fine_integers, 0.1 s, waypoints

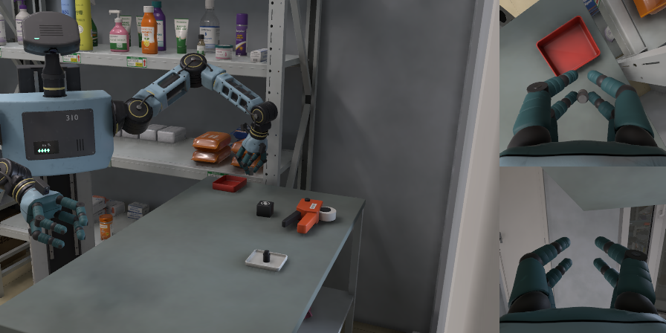R 680 -45 994, 83 45 -34, -48 88 0, 33, tips 18 -25 131, 19 25 131, -19 25 131, -19 -25 131. L 136 608 910, -38 -5 -92, -17 98 2, 12, tips 19 14 131, 19 -14 131, -19 -15 132, -19 15 131. Base. Camera 1724 -146 1436, -86 41 -29, 42 91 2
67957,-4485,99403,-4721,18694,3377,3338,1846,-2471,13083,1857,2487,13131,-1857,2493,13119,-1857,-2496,13124,13629,60772,91007,2417,-27345,256,1215,1858,1414,13108,1857,-1421,13108,-1857,-1470,13166,-1857,1496,13112,0,0,0

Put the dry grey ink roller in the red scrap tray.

67972,-4489,99399,-4766,18686,3429,3345,1846,-2524,13086,1857,2512,13133,-1857,2518,13121,-1857,-2521,13126,7106,56364,90501,6882,-26624,1337,1187,1858,1453,13135,1857,-1414,13112,-1857,-992,13041,-1857,987,13007,-1,-5,-4
